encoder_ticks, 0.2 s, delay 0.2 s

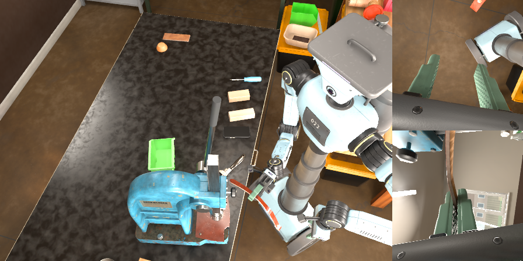R joints 3 -13 -39 106 -80 -12 -32, 463 95 307, 86 37 36, 39 1 -92, 3. L joints 127 76 -122 132 -82 78 -172, 337 301 270, 11 -12 -99, -71 -70 1, 48. Torso joints 518. Camera 797 441 1537, -20 -50 -84, -87 48 -8
2084,1904,1609,3250,1135,1908,1684,3,3488,2912,661,3545,1112,2935,90,48,518

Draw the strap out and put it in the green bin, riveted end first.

2112,1966,1536,3371,1241,1750,1411,0,3495,2888,688,3526,1152,2988,92,51,519
